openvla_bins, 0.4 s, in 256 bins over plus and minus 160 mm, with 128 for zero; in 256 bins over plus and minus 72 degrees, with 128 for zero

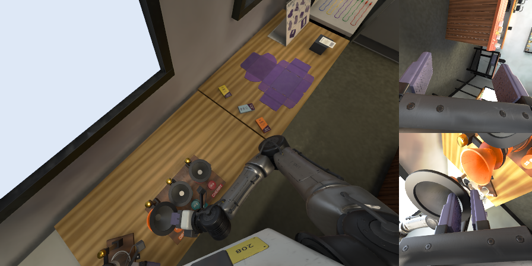R -83 316 568, -76 28 59, 65 42 64, 18. L -145 509 530, 87 35 35, 38 -2 -92, 94. Base. Head -20 69. Camera 962, 0 -36 -93

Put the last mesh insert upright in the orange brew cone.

105 129 115 134 150 109 39 128 128 128 128 128 128 254 128 128 128 128 128
